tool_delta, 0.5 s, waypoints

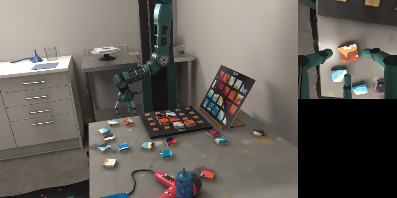R -169 635 1377, 1 100 0, -17 0 -99, 71, tips 0 -44 152, 38 22 153, -38 22 152. Base. Camera 705, -2 37 93, 100 6 0

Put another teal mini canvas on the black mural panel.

R499500552500499502501t500500500i501500500m500500500
